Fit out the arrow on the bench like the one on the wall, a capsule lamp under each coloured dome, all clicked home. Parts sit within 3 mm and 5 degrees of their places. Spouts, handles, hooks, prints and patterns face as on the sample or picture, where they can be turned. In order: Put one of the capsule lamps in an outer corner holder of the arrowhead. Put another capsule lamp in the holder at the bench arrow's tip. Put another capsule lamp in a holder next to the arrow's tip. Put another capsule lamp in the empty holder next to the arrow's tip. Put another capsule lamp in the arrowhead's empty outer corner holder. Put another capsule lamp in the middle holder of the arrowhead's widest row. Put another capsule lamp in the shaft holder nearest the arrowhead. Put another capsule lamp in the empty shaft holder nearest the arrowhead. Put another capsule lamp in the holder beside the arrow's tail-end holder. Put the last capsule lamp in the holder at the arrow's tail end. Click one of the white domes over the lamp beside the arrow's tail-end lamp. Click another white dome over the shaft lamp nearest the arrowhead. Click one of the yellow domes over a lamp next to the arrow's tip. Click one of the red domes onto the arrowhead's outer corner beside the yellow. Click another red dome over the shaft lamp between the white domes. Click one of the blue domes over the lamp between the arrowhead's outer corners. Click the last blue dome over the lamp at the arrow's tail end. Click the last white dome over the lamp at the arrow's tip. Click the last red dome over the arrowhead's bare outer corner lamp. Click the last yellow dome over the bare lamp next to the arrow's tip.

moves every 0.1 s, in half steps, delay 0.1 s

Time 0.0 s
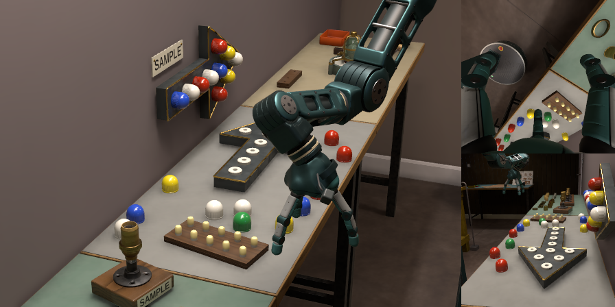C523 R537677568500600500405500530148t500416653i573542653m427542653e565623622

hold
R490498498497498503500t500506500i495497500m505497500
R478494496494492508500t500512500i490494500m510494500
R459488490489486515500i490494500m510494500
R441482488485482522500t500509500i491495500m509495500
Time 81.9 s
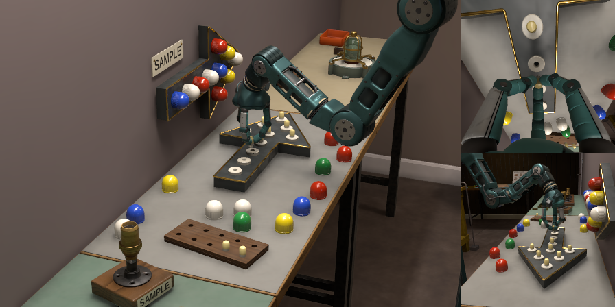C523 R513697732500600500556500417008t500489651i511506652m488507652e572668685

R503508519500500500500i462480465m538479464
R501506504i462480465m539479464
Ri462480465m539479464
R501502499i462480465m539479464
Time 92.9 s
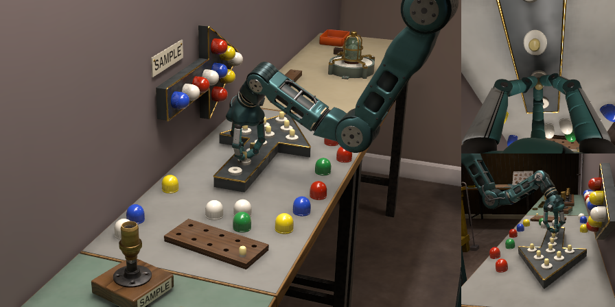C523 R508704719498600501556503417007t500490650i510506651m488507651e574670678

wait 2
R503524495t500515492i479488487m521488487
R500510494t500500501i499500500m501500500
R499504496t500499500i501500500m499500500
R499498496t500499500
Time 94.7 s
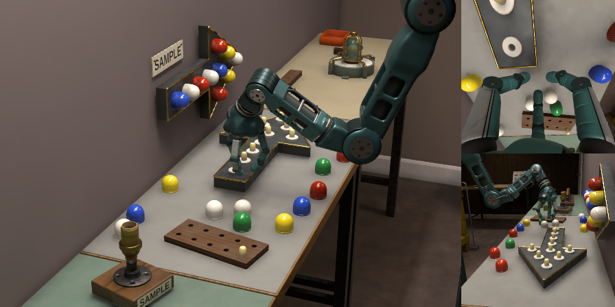C523 R507698680500600500559500419033t500475652i522512653m478513653e575672663

R500504391500498500500
R500504391
R500504391497498500500
R498504392497496500500
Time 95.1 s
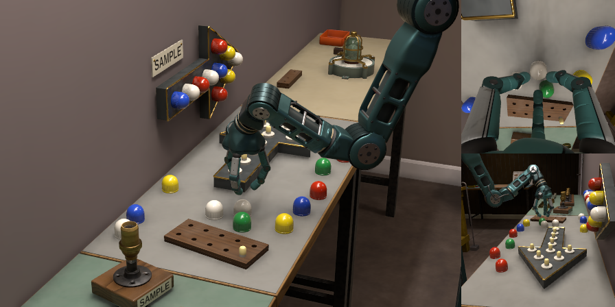C523 R507699656500600501560501420033t500475652i522512653m478513653e574671655

R500506391499496499500
R500506391
R501506392500498500500
R499508394
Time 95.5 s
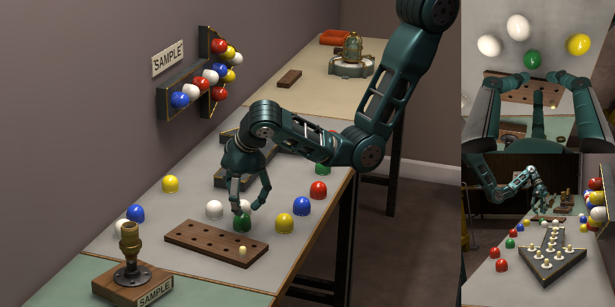C523 R506700635500600501561500421033t500475652i522512653m478513653e571669647

R499510405497498500500
R499510418497498500500
R499510439
R500512460500498500500
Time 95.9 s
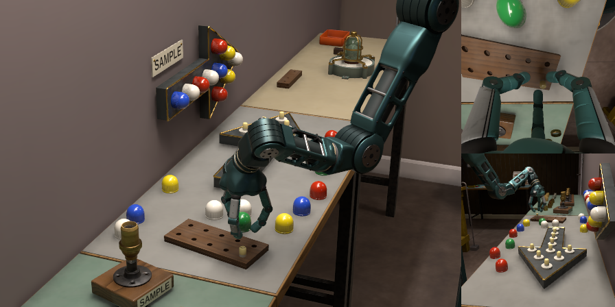C523 R506702613500600500563500422033t500475652i522512653m478513653e568664636

R500510482
R500506494
hold
hold
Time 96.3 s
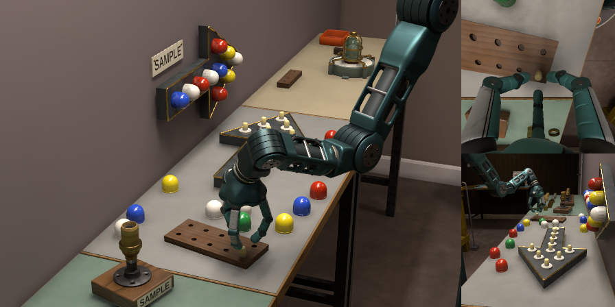C523 R506704609500600501563500422033t500475652i522512653m478513653e567663634

hold
R499516501t500504501i496497500m505497500
R497528503
R499528501t500504500i495497500
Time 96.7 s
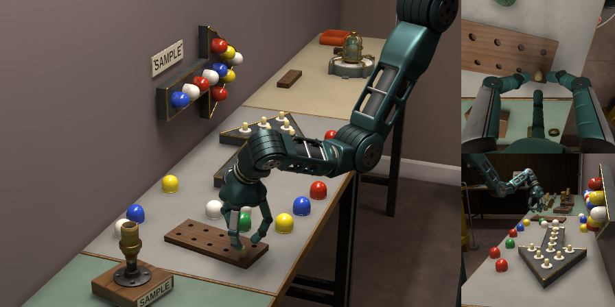C523 R506706609500600501563500423030t500477653i520512653m480512653e568663635

R500520500t500506500i495497500m505497500
Rt500506500i495497500m505497500
Rt500505500i495497500m505497500
R500500500t500506500i495497500m505497500
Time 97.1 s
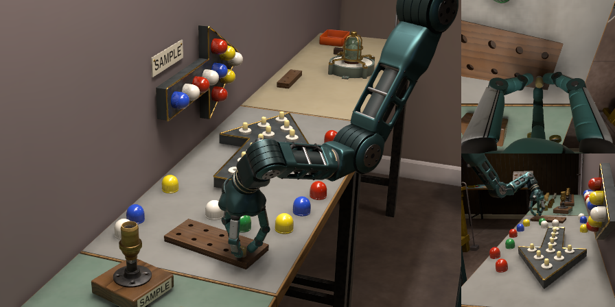C523 R506710609500600501563500423018t500483653i515509653m485509653e568664635

Rt500506500i497498500m503498500
Rt500505500i500500499m501500499
R500500500t500506496i490494494m510494494
R500490500t500518488i474485482m526485482
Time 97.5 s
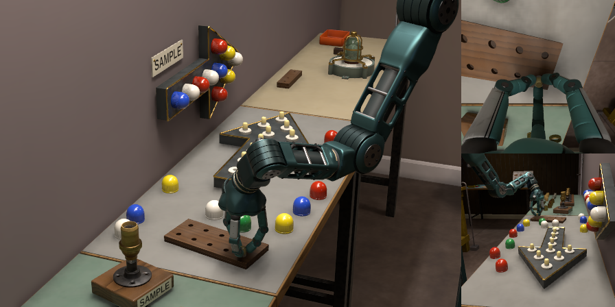C523 R506709609500600500563500423012t500488654i514508653m487508653e568664635

R500478503t500528479i463479468m537479468
R499474520t500530478i461478464m539478464
R498476540t500529479
R498478564500498500500t500528480
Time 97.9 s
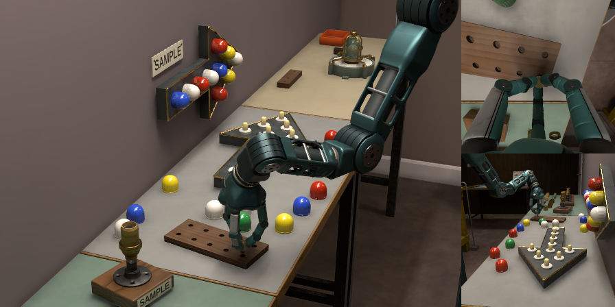C523 R506706611500600500563500423008t500490651i512507652m489507652e568664636

R495478582
R494480596500498500500
R492480603500496500500
R494482604
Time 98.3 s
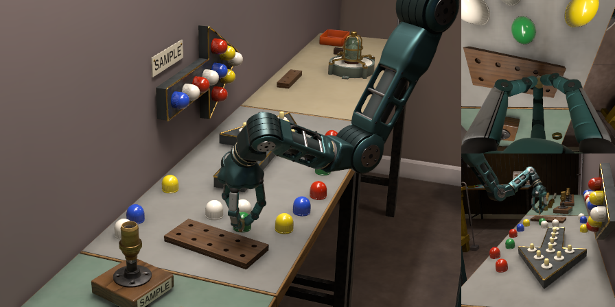C523 R505701627500600500564500423008t500490651i512507652m489507652e570667644

R495482606
R494484604501498499500
R494486604501496499500
R495488606
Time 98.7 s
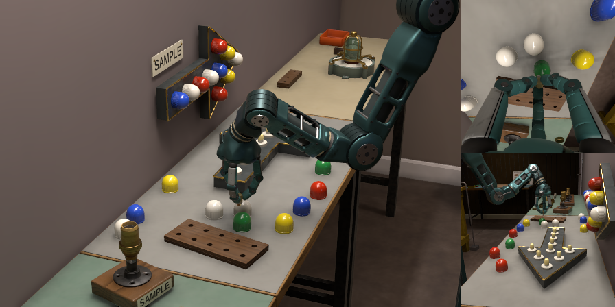C523 R504697650500600500566500425008t500490651i512507652m489507652e571670654

R495490606501498501500
R492492606501498501500t500527481i461479465m539479464
R492492606500498500500i461479465m539479464
R494494604500496500500i461479465m539479464
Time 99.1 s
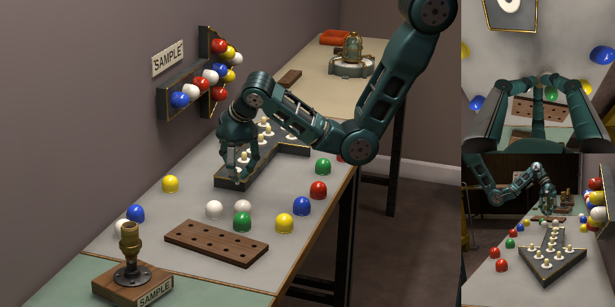C523 R502695673500600500567500426008t500490651i512507652m489507652e571671662

R494498602i461479465m539479464
R496504592i461479465m539479464
R497508578501498501500i461479465m539479464
R497514554i461480465m539480464
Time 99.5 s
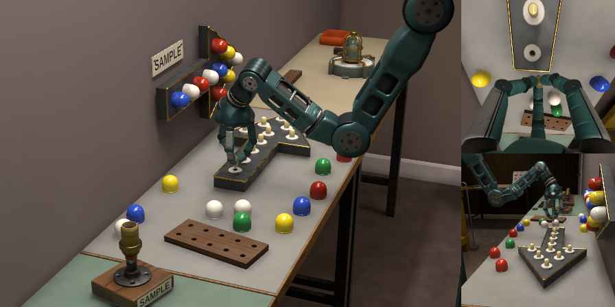C523 R501695695500600499569499427008t500490651i512507652m489507652e570670671

R498518534i461480464m539480464
R499514517i461480464m539480464
R500508503i461480464m539480464
R499504499i461480464m539480464
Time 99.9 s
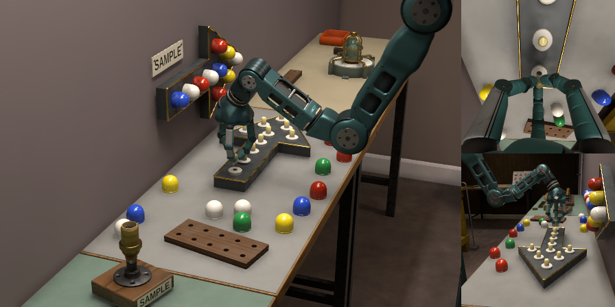C523 R501698704500600500569500428008t500490651i512507652m489507652e570669674

Ri461480464m539480464
Ri461480464m540480464
Ri461480464m540480464
Ri461480464m540480463
R503506500i461480464m540480463
R504512499i460480464m540480463
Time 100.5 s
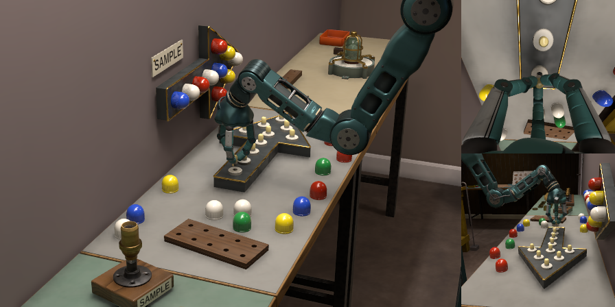C523 R501698704500600500569500428008t500490651i512507652m489507652e571670674

R501516499i460480464m540480463
R500518500i460480464m540480463
R500520500i460480464m540480463
R501522499i460481464m540481463
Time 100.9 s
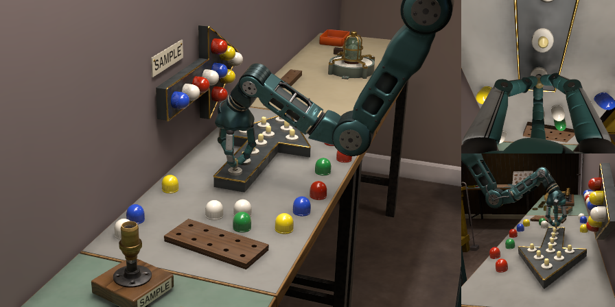C523 R501702703500600500569500428008t500490651i512507652m489507652e572670673

R503522497i460481464m540481463
R506528498i461481465m539481464
R506536498t500528480m538478466
R507540496
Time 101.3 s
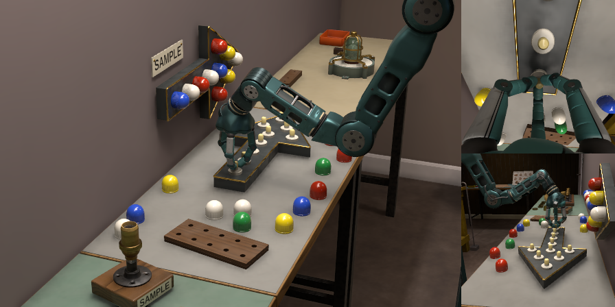C523 R501703704498600501569502428008t500490651i511507652m489506652e573671673

R507540496
hold
hold
R504524496t500515491i479488486m522488486
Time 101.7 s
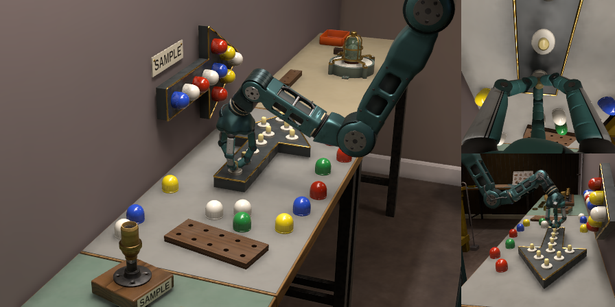C523 R501704704497600501569503428007t500490651i511507651m489506651e573671673

R500510497t500500501i499500500m501500500
R500504497t500499500i501500500m499500500
R500498497t500499500
R501488499t500499499i500500499m499501500
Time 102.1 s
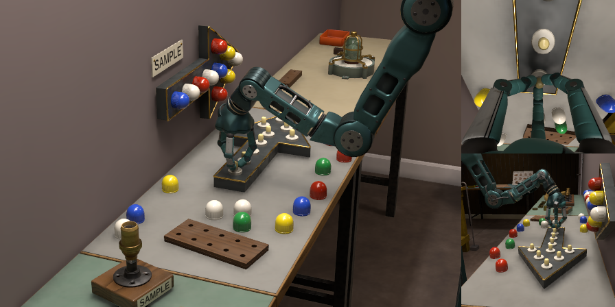C523 R501703704500600500569500428012t500487652i514508652m487508652e572671673

R500478494500498500500t500498499i501501499m498501499
R494478478500494500500t500491500i507504500m492504500
R490490458500490500500t500484501i513507501m488507500
R483496438500486500500t500480501i516509501m484509501
